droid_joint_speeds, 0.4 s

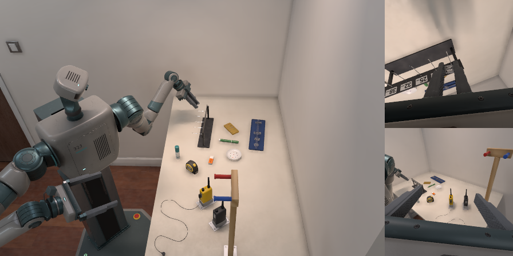R joints 70 70 -52 143 -59 35 -7, 389 -89 1273, 10 96 -27, 97 -16 -20, 128. L joints -29 19 111 106 52 -105 -53, -62 787 925, 38 40 -83, -50 85 18, 21. Torso joints 764. Base. Camera 1192 -345 2249, -56 49 -67, 68 73 -4

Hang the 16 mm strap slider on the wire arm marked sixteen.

[0.00, 0.00, 0.00, 0.00, 0.00, 0.00, 0.00, 0.00, -0.20, -0.13, -0.18, -0.20, 0.23, 0.28, 0.30, 0.88, 0.001, 0.000, 0.000, 0.000]
